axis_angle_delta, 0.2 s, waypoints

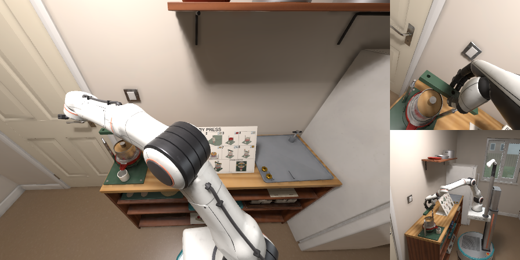R 616 497 301, 13 -3 -99, 99 -4 13, 28, tips 21 42 177, 34 91 178, 9 91 178, -14 60 80, -31 59 72. Base. Camera 26 152 774, 75 -7 -65, -9 -100 0

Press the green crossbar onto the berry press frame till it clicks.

position: -0.4 2.6 -1.3; rotation: 0.87 -0.29 0.40 0.6; gripper: 1.3; thumb: 0.2 3.2 -1.1; index: -0.3 -1.5 -0.5; middle: -0.1 -1.5 -0.6; ring: -0.1 0.0 0.0; little: 0.1 0.0 0.0
base: 0.0 0.0 0.0
